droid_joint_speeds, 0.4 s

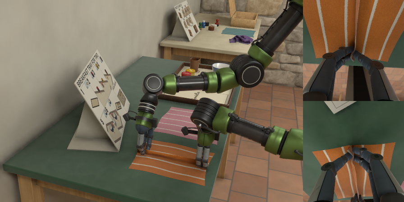R joints -25 27 61 37 -71 110, 576 79 18, 0 0 -100, -4 -100 0, 0, tips 0 -10 146, 12 6 148, -12 4 148. L joints -13 -15 111 40 -88 102, 356 86 18, 1 -1 -100, -4 -100 1, 0, tips 0 6 147, 12 -7 147, -12 -10 147. Torso joints 671. Base. Camera 243 1104 696, 26 -87 -41, -95 -31 4

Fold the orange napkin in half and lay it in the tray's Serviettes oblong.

[0.00, -0.01, 0.02, 0.00, -0.01, 0.01, 1.00, 0.000, 0.031, -0.013, 0.000, -0.015, -0.010, 0.000, -0.026, -0.011, 0.00, 0.00, 0.01, 0.00, -0.01, 0.01, 1.00, 0.000, 0.008, -0.001, 0.000, -0.006, -0.001, 0.000, 0.017, -0.002, 0.000, 0.000, 0.000, 0.000]
